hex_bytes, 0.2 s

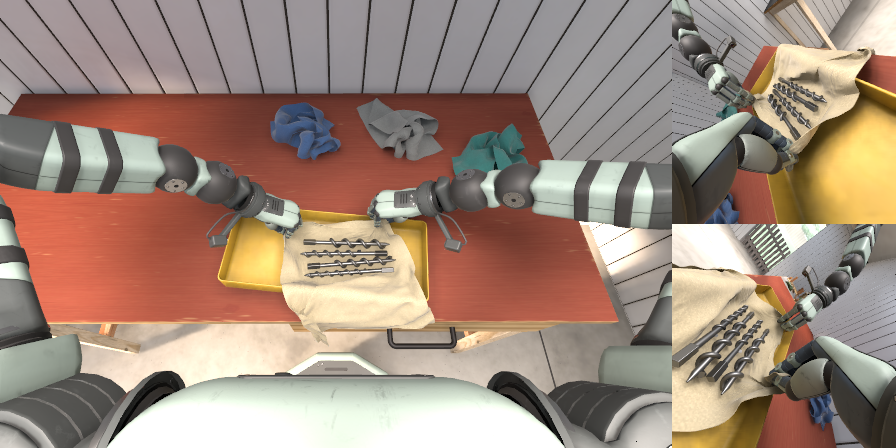R 88 594 319, -24 96 15, -97 -25 5, 0, tips 11 37 102, 18 40 105, 3 41 106, -11 38 102. L -103 612 303, 0 100 7, -100 -1 3, 0, tips 11 -34 104, 19 -41 105, 3 -42 106, -11 -38 102. Base. Head 0 62. Camera 1514, 0 88 47, 100 0 0

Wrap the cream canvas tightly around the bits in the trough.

7FD8057E181D81E803FFF8008008008008008008008008008008008007D67F77D581E7E781AFE4800800800800800800800800800800800800800800800800800
